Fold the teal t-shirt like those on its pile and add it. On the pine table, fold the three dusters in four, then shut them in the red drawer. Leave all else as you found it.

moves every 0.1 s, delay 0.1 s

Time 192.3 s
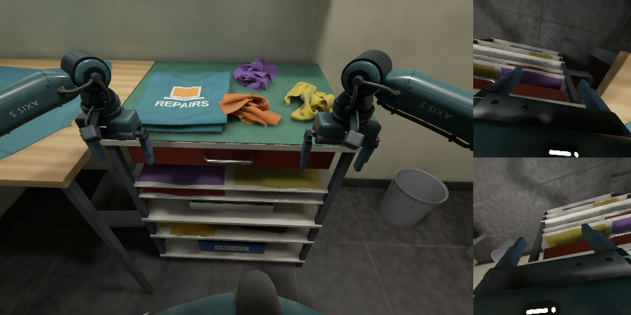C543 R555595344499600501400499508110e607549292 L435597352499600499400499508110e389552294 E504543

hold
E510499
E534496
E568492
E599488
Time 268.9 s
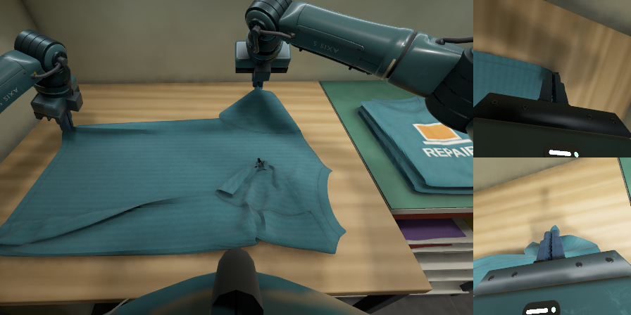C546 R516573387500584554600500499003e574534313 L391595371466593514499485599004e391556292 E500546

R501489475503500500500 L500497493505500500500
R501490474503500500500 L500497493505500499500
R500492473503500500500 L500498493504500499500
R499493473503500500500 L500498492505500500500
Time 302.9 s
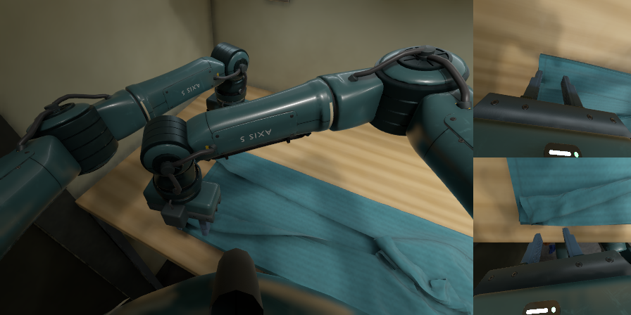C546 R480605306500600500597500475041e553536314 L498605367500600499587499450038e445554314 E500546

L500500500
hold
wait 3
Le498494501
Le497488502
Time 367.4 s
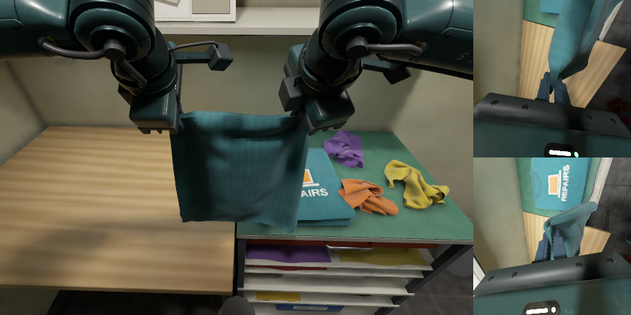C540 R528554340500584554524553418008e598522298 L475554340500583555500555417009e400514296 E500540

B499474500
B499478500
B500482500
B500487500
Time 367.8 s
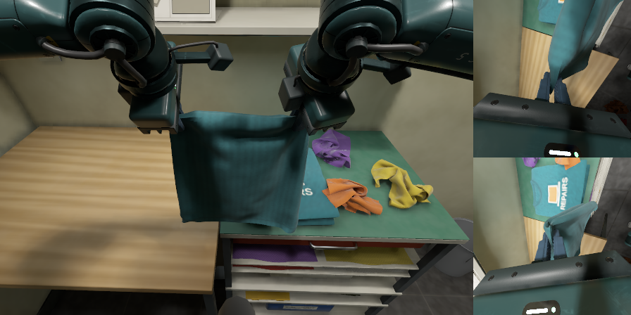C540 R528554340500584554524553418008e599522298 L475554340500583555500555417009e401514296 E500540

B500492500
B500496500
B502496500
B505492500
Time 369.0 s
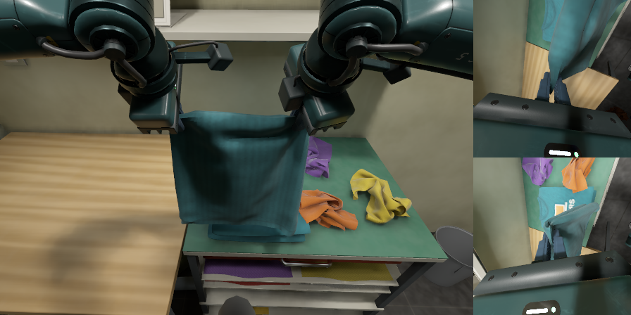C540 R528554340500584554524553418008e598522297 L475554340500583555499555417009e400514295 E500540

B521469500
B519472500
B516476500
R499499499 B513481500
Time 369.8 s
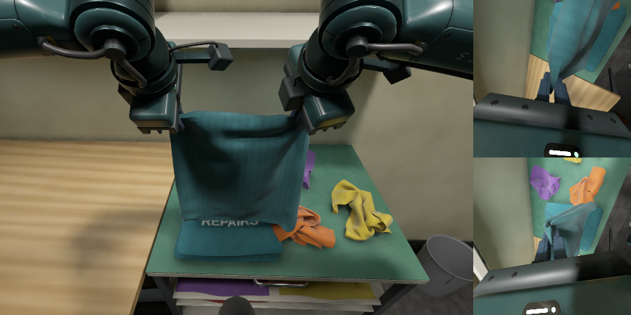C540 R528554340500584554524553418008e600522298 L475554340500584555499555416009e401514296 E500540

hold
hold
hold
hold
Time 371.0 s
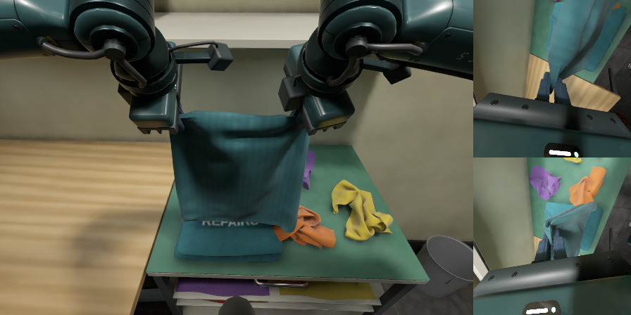C540 R528554340500584554524553418008e600522298 L475554340500583555500555417009e402514296 E500540

hold
hold
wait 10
R500500501 L500500501
R498501504502500500500 L498501504502500500500
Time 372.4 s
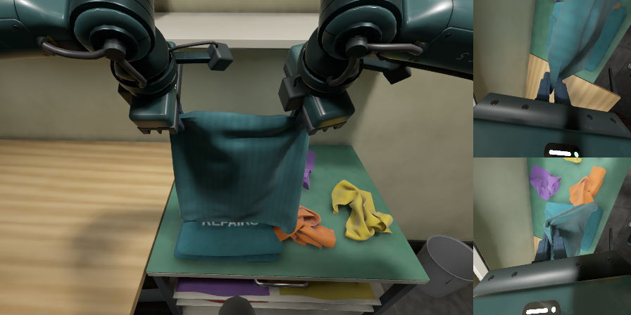C540 R528554340500584554524553418008e600522298 L475554340500583555500555417009e402514296 E500540

R496503509504500500500 L496503509504500500500
R493505519508500500500 L493505519508500500500
R491506527512500500500 L491507527511500500500
R491508530513500500500 L491507530512500500500
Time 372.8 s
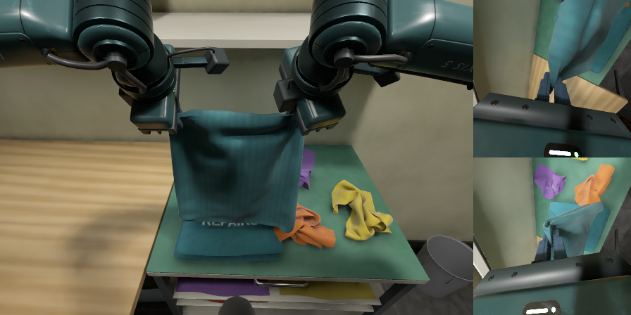C540 R526555345500580560524558422008e598523300 L473555345500580560500560420009e400516296 E500540

R492508530513500501500 L492507530513500499500
R494507530513500501500 L494507530513500499500
R495507530513500500500 L496508529512500500500
R497509530512500500500e495508504 L498510529511500500500
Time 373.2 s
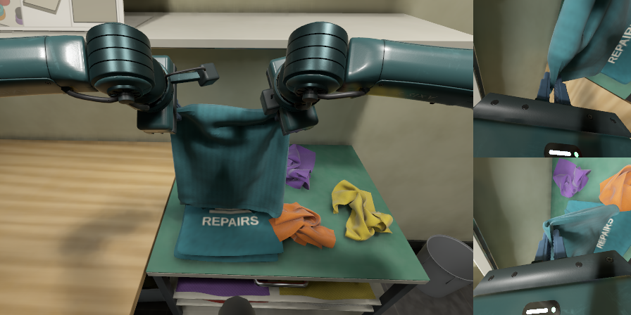C540 R523559358500568574524572434008e595527302 L470559358500567574500574433009e398521296 E500540

R499510529511500500500 L499510529510500500500
R499511528510499500500 L500511529509500500500e505509506
R499512528509499500500 L500511528509500500500
R500511529509500501500 L500511528509500500500
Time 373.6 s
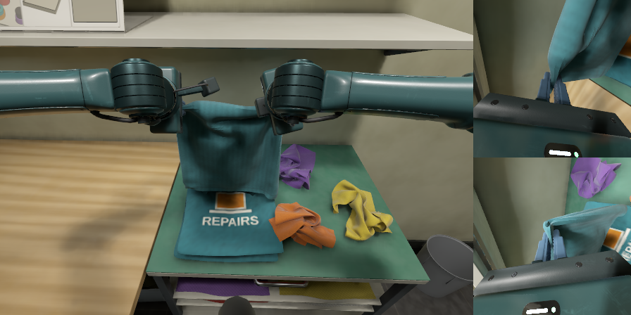C540 R522563371500555584524581447008e593532304 L469563371500555583500583445008e400526299 E500540

R500510529509500501500 L500511529509500499500
R500509529509500500500e493511504 L500509529509500499500
R500508529509500500500e492508504 L501508528509500500500
R500506529507500500500 L501506529507500500500
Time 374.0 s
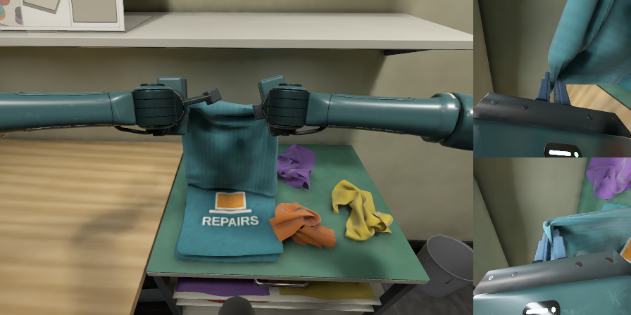C540 R522568384500543590524587458008e590537306 L469568384500544590500590456008e403532302 E500540

R500504529505500500500 L500505529505500500500
R500503530504500500500 L500503529504500499500
R500503530503499500500 L500503529503501499500
R500502530503500501500e486503505 L500503530502500500500e516502508
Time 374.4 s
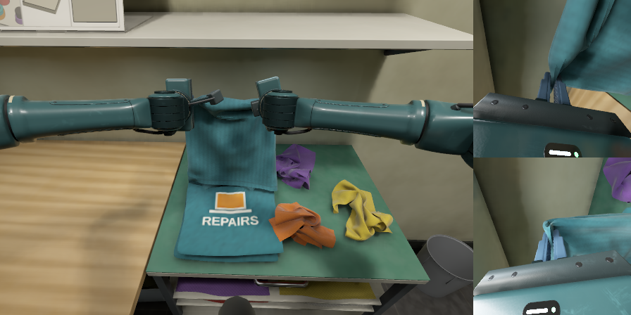C540 R522570398501536593524590465008e585541308 L470570397500536593500593464008e408536306 E500540

R500502530503500501500e483501505 L500503530503500500500
R499501530503500500500 L500502530503500500500
R499501530503500500500 L500502530502500500500
R500500531 L500501531502500500500
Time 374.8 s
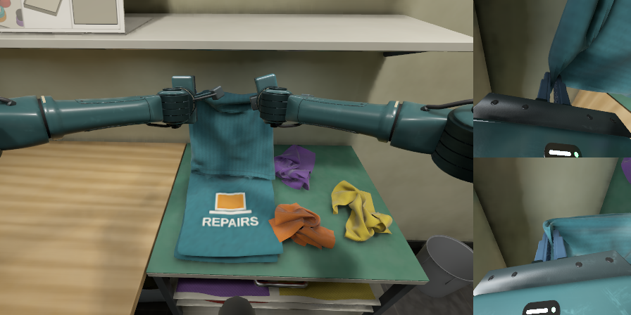C540 R522573411500532595524592469008e577543311 L469573411500532595500595468008e416539309 E500540

R500499530502500500500 L500500530503500499500
R500499521502500500500 L500500521
R500498512502500500500 L500499512
R500498506 L500498506501500500500
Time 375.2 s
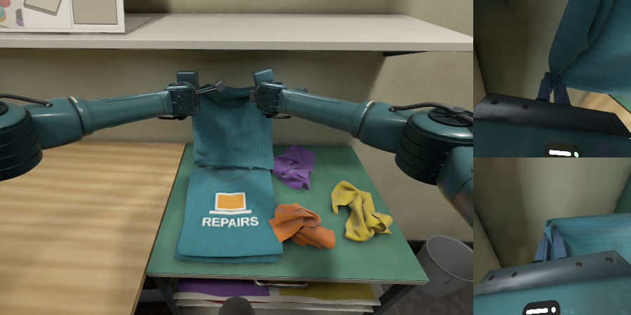C540 R522573423500530595524592471008e567546312 L469574423500530595500595470008e425542312 E500540

hold
hold
hold
hold
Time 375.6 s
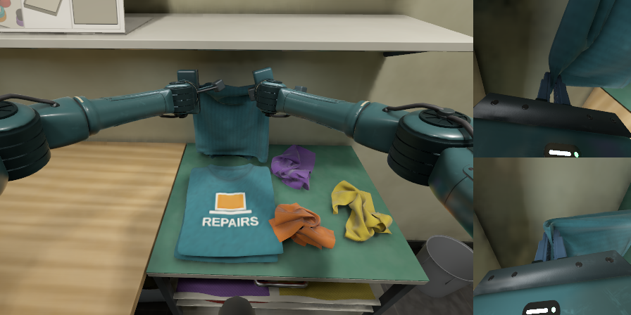C540 R522573425500529596525593472008e566546313 L470573425501529596500596471008e427543312 E500540

hold
R501499500 L501499500
hold
hold
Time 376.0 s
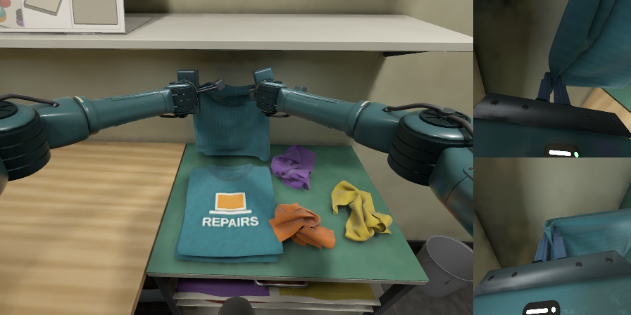C540 R523573425500529596525593472008e566546313 L470573425500529596500596471008e427543312 E500540

hold
hold
hold
hold
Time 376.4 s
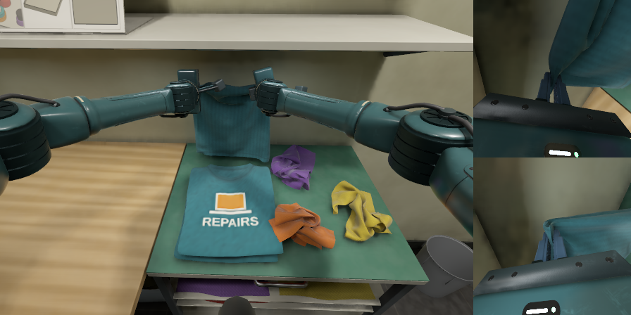C540 R523573425500529596524593472008e566546313 L470573425500529596500596471008e427543312 E500540

hold
hold
hold
hold
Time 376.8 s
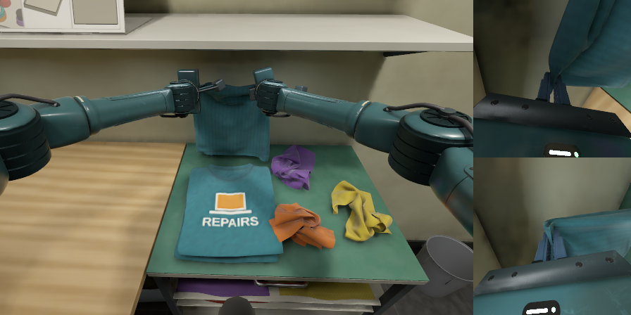C540 R523573425500529596524593472008e566546313 L470573425500529596500596471008e427543312 E500540

hold
hold
hold
hold
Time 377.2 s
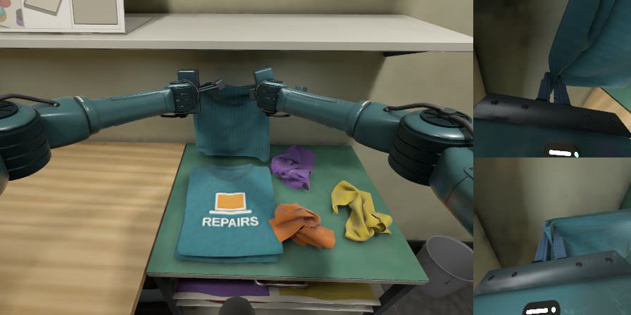C540 R523573425500529596524593472008e566546313 L470573425500529596500596471008e427543312 E500540

hold
hold
hold
hold
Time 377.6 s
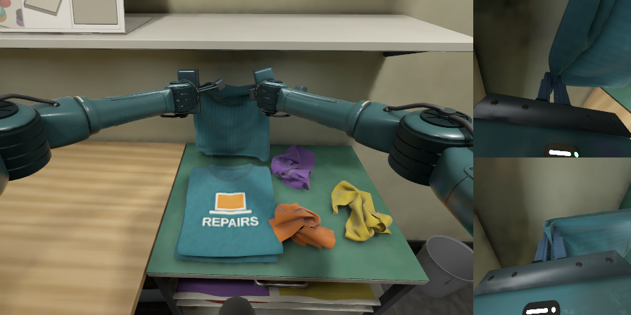C540 R523573425500529596524593472008e566546313 L470573425500529596500596471008e427543312 E500540

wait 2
R500502498 L500502498
R500505496499500501500 L500505496499500500500
R501509491498499501500 L500509491497500500500
R501512486497499500500 L500512486496499500500
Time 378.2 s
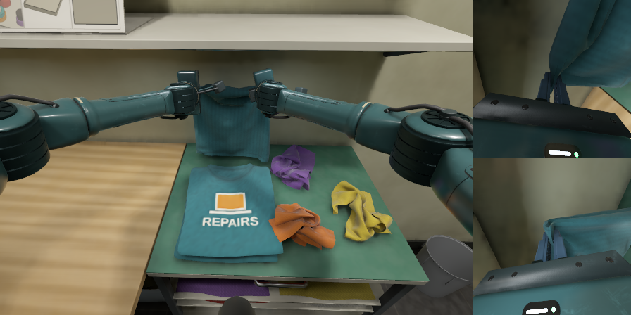C540 R523574424500530595524593471008e567547313 L470574424500530595500595470008e427543312 E500540

R501513484496500500500e512499499 L500512484496499500500
R501511483496500500500 L501511483496500500500
R501508482496500500500 L500508482496500500500
R501507481495500500500 L501506480495500499500
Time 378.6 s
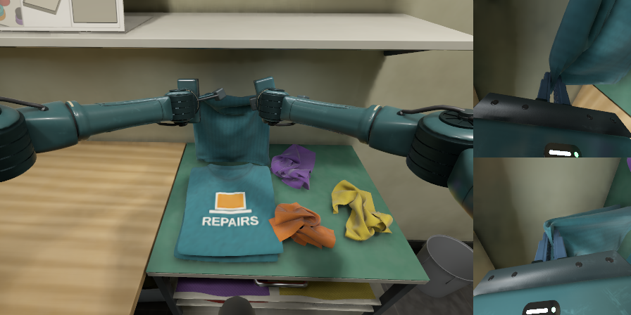C540 R523579417499535594524591466008e573546312 L470579417500536593500593464008e422543311 E500540

R500507480495500500500 L501506479495500499500
R500507479495500500500 L500506480495500500500
R501508480495500500500 L500506481495500500500e491494497
R501508481495500500500 L501507481495500500500e491494497
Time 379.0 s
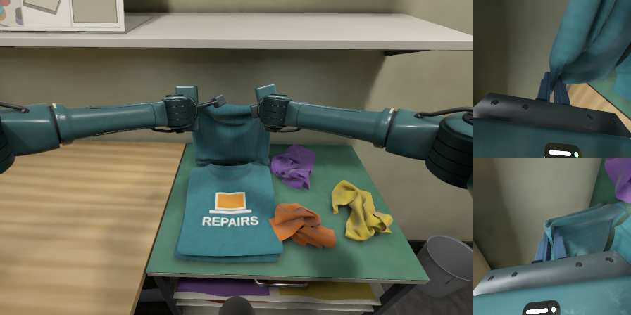C540 R523582408499542591524588459008e579546310 L470582408500543590500590457008e416541309 E500540

R501508480495500500500 L500508480495500500500e491496497
R500508480495500500500 L500509480495500500500
R500509481495500500500 L500508481495500500500
R501510481495500500500e507498498 L501509481495500500500
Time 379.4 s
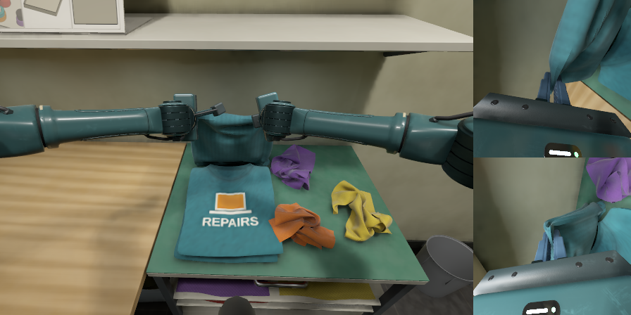C540 R523586399499549587524585453008e583546309 L470586399500549587500587451008e412540308 E500540

R501509481495500500500 L500509481495500500500
R500509481495500500500 L500509481495500500500
R501510481494501500500 L500509481495500500500
R501510483495501500500 L500509482495499500500
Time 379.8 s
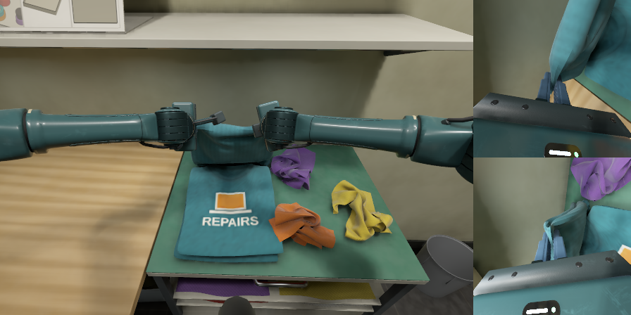C540 R523589391499555584524581447008e587545308 L470589391500555583500583445008e409540306 E500540

R500507487496500500500 L501507487496500500500
R500505492 L501505492497500500500
hold
R500500499 L500500499
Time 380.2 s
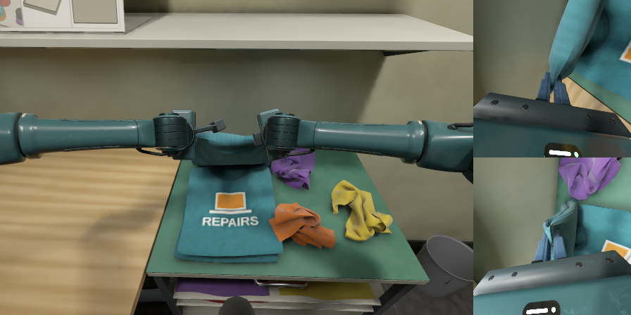C540 R523593385499560580524578442008e588546307 L470593385500560580500580440008e408540305 E500540

hold
R500499500499500500500
L500500500
R500500500
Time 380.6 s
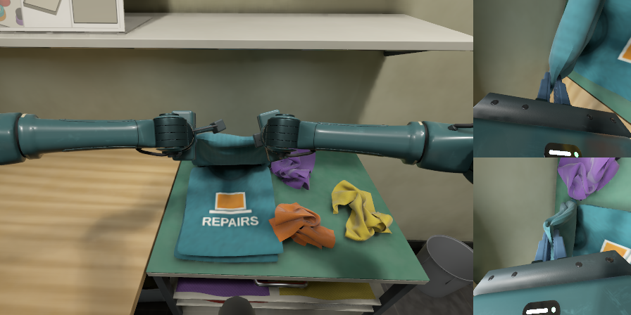C540 R523593384499560580524578442008e588546307 L470593385500560580500580440008e408540305 E500540

hold
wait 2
R500501499
hold
hold
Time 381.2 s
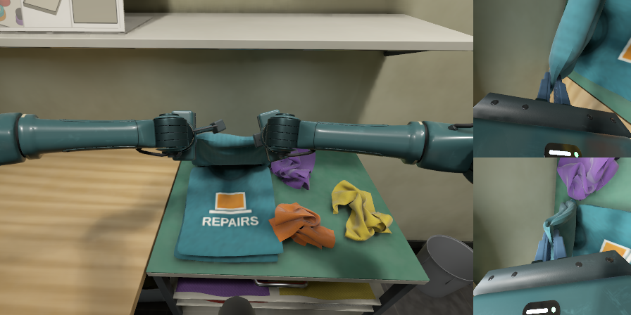C540 R523593384499560580524578442008e589546307 L470593385500560580500580440008e408540305 E500540

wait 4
R500500501
R500500503 L500500502 B498500500
R500500504 L500500505 B496500500
R501499505 L501499506 B494500500
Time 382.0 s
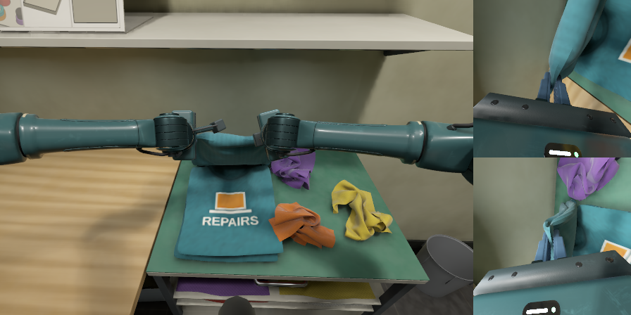C540 R523593385499560580524578442008e588546307 L470593385500560580500580440008e408540305 E500540

R501499507e498496501 L502499507 B492501500
R501500509 L502500509 B490502500
R501499511 L501500510 B489502500
R502500512 L501500511e507498504 B488502500
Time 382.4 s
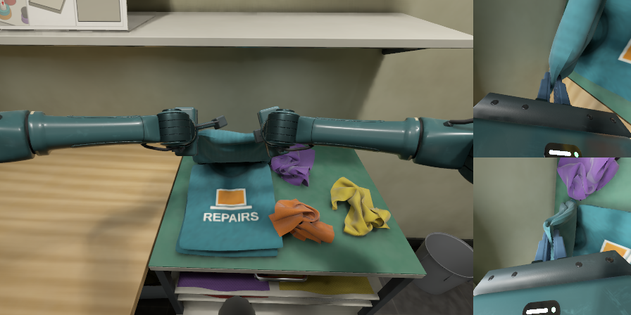C540 R524593389499560580524578442008e587545308 L471593389500560580500580440008e410541307 E500540

R502500513 L502500513e509497503 B487502500
R502500513 L502499514 B486502500
R502499514 L502499514 B485502500
R502499515 L503499514 B484502500
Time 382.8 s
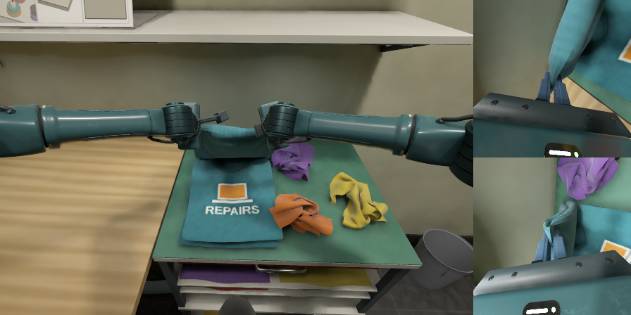C540 R525593395499560580524577441008e585546309 L472592395500560580500580440008e414540309 E500540

R502499514 L502500514 B485503500
R502499514 L502500515 B485503499
R501499514 L502500515 B485502499
R502500514 L503500513 B486502500
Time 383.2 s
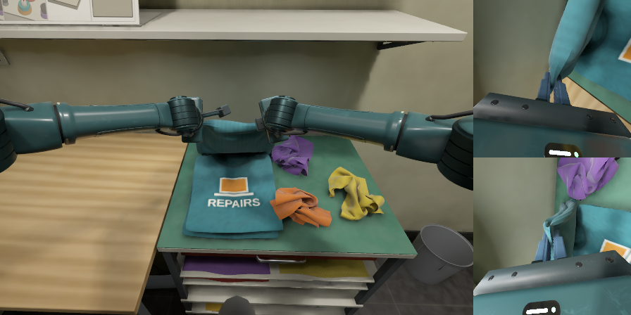C540 R526593402499560580524577441008e582546310 L473593402500560580500580440008e418541311 E500540

R503500513e491497503 L502499512 B487502500
R501500512 L501500511 B488502500
R501499510 L501501510 B490501500
R501499508 L502500508 B491501500
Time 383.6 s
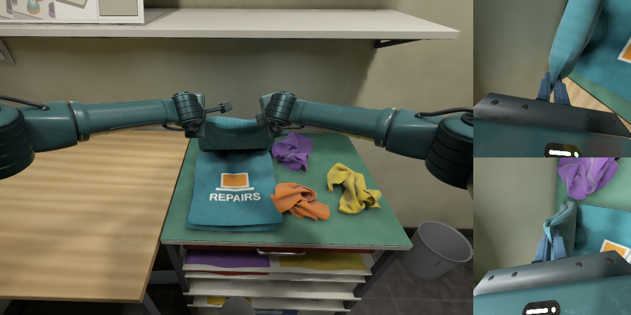C540 R527593407499560580524577441008e578546311 L474593407500560580500580440008e423542312 E500540

R502500507 L501500507 B493501500
R501500504 L501499505 B495501500
R500500503 L500500503 B497501500
hold
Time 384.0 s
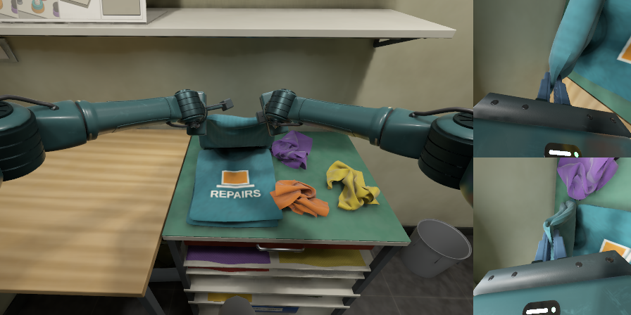C540 R527593410499560580524577441008e576546311 L474593410500560580500580440008e426542312 E500540

hold
R500500500 L500500500
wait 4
R500499500e501501500 L500499500e500502499
Re501503500 Le499503500
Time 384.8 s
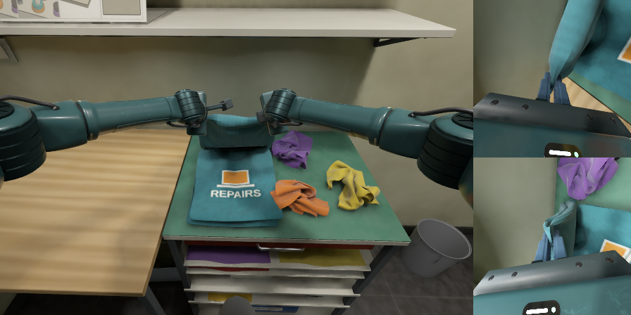C540 R527593410499560580524577441008e575546311 L474593410500560580500580440008e426543312 E500540

Re501504500 Le498503500
Re502506500 Le498505500
Re502507500 Le498508500
Re502508500 Le498509499
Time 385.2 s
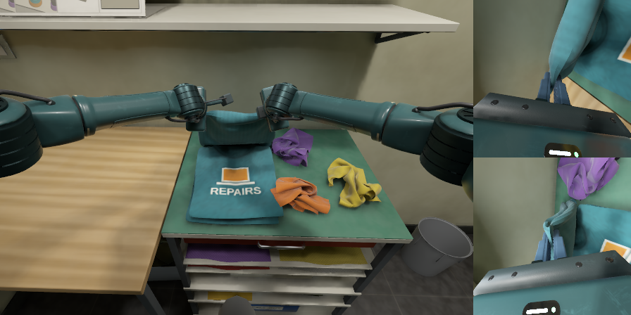C540 R527589410499560580524578442008e576544311 L474588410500560580500580440008e425540312 E500540

Re502508500 L500498500e498507499
Re502510500 Le499509499
Re501510500 Le499510499
Re501511500 Le499511499
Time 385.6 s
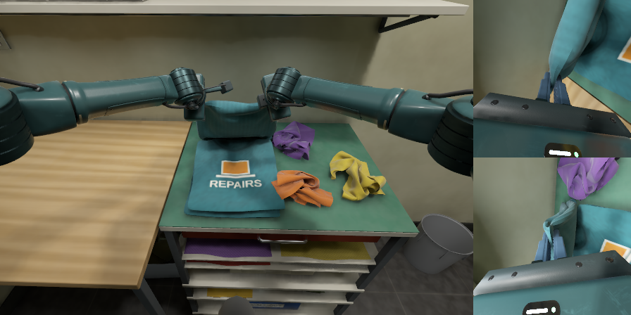C540 R527581410499560580524578442008e577540311 L474580410500560580500580440008e424536312 E500540

Re501509500 Le500509499
R500500499e500509499 Le500509499
Re500511499 Le500511499
Re500511499 Le500511499
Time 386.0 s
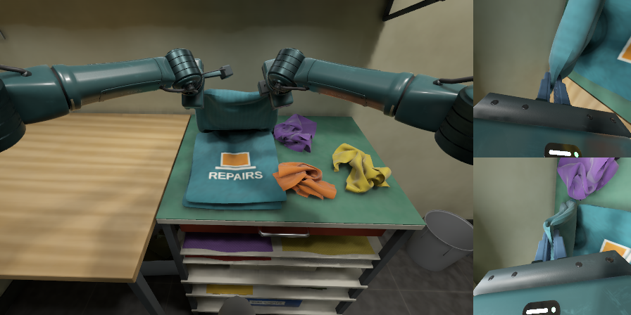C540 R527572410499560580524578442008e577536311 L474571410500560580500580440008e424532311 E500540

Re499509500 Le500509499
R500500500e499507500 Le500507499
Re499506500 L500501500e501506499
Le501504499
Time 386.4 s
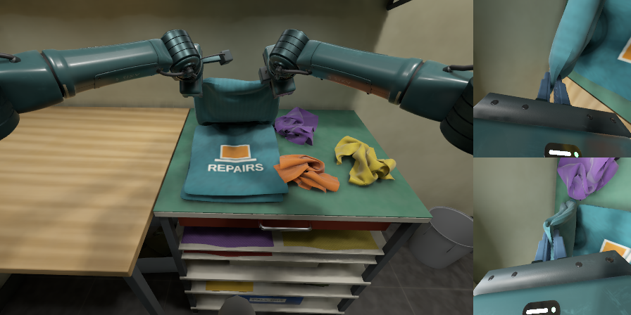C540 R527565410499560580524578442008e577533311 L474564410500560580500580440008e424529311 E500540

hold
hold
hold
hold
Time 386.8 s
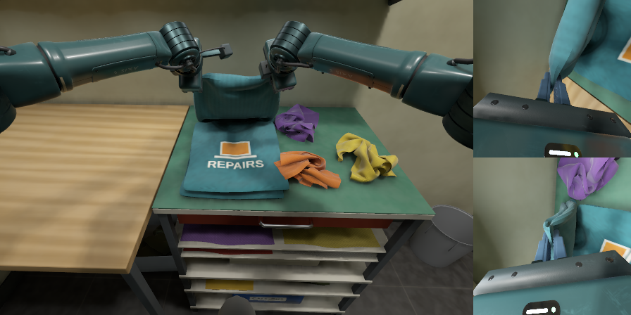C540 R527562410499560580524578442008e577531311 L474562410500560580500580440008e425527311 E500540

hold
hold
R500502497 L500502497
R500505494 L500504494
R501509490499501500500 L500508489499500500500
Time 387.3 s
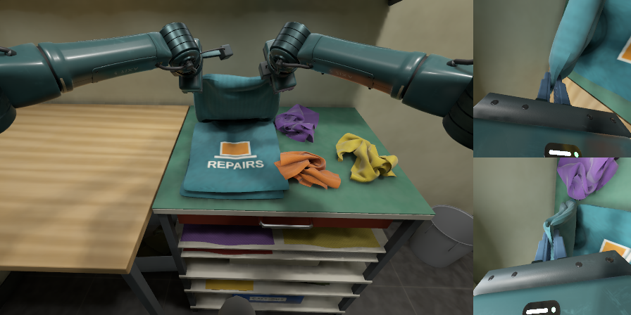C540 R527562410499560580524578442008e577531310 L474562410500560580500580440008e424527310 E500540

R500512485498501500500 L499512485
R500513483 L499513483499500500500
R501513483499501501500 L500513483498500500500
R501513483 L500513484
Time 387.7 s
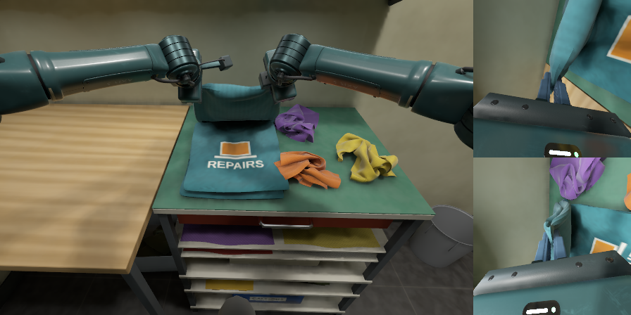C540 R527567404500561579523577440008e581533309 L474567404500561579500579439008e420528309 E500540

R500514483498500500500 L500514484
R500514484498501500500 L500514483498500500500
R500513484498501501500 L500514483
R500513483 L499514483
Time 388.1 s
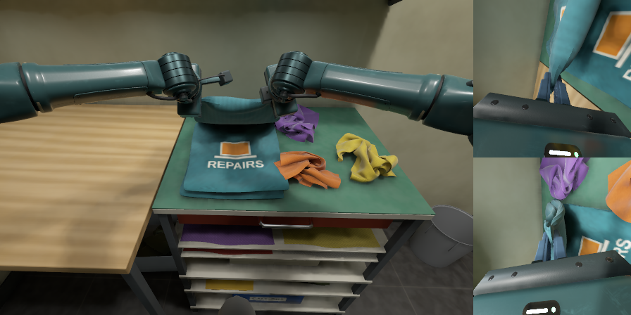C540 R527573396500563578522576439008e586535308 L474573396500562578500578438008e416530308 E500540

R500514483 L500513483499500500500
R500514483499501500500 L500513483498500500500
R500514483498501500500e505502498 L500514483498500500500
R500514484498501501500e505502498 L500514484
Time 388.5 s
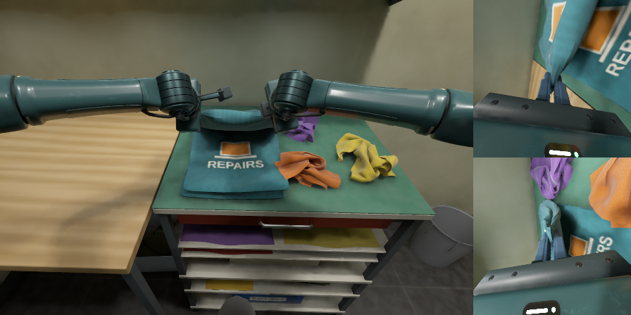C540 R527579389500564577521575438008e589538307 L474579389500564577500577436008e412532307 E500540

R500513484 L500513484499500500500
R500514483499501501500 L500514483498500500500
R500513483499501502500 L500513484
R500514484499501502500 L500514484
